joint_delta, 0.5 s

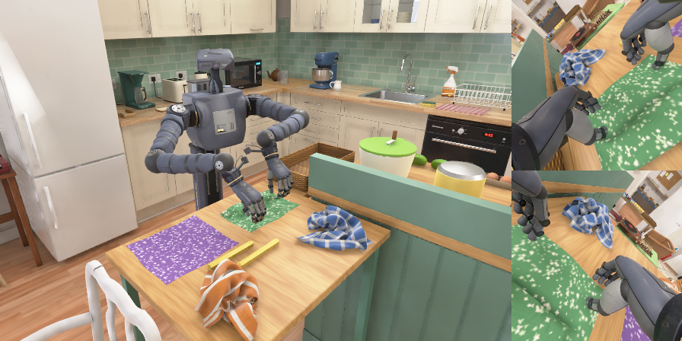R joints 67 42 -61 79 66 -62 13, 672 -227 38, -1 5 -100, 94 35 1, 36, tips 15 21 124, 21 72 126, 4 72 125, -13 73 121, -27 75 109. L joints 87 6 -90 79 54 -77 77, 608 -71 55, -4 -4 -100, -100 1 4, 36, tips 15 -21 124, 21 -72 126, 4 -73 126, -13 -74 122, -28 -76 109. Torso joints 639. Base. Camera 1550 -850 679, -74 54 -40, 59 81 -2

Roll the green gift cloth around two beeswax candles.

R481496497495489521500499t500500500i500500500m500500501r500500500l500500500 L468518491455464579450501t500501501i500500500m500499499r500500500l500500500
